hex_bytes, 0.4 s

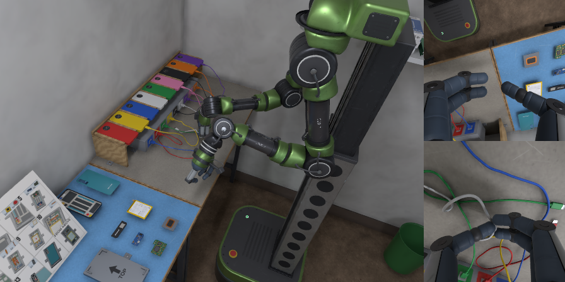R 39 1023 1144, -8 100 1, 26 3 -96, 0, tips 0 -7 130, 12 6 131, -12 6 131. L 33 901 758, -7 100 2, -67 -3 -74, 18, tips 0 18 129, 12 -17 131, -12 -17 131. Base. Camera 1063, 6 68 73, 100 -9 0

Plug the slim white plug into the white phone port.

70B7885D581D80A819FFF800800800800800800800800800800800800800800800DAC800800800800800800800800800800800800
